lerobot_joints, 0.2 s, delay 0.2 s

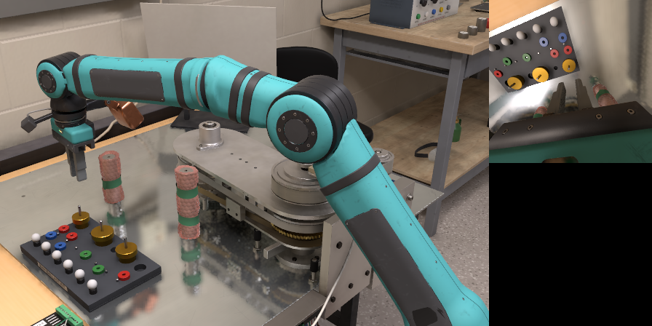R joints 44 33 63 0 84 110, 718 -639 151, 0 0 -100, 43 -90 0, 20. Base. Camera 638 534 730, -22 -87 -45, -97 25 0
{"j1.pos": 44.2, "j2.pos": 33.1, "j3.pos": 62.9, "j4.pos": 0.0, "j5.pos": 83.7, "j6.pos": 110.1, "grip.pos": 18, "forward.pos": 0.0, "left.pos": 0.0, "turn_left.pos": 0.0}

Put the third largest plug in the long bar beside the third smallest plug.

{"j1.pos": 43.5, "j2.pos": 33.7, "j3.pos": 67.9, "j4.pos": 0.2, "j5.pos": 78.0, "j6.pos": 110.7, "grip.pos": 18, "forward.pos": 0.0, "left.pos": 0.1, "turn_left.pos": 0.0}
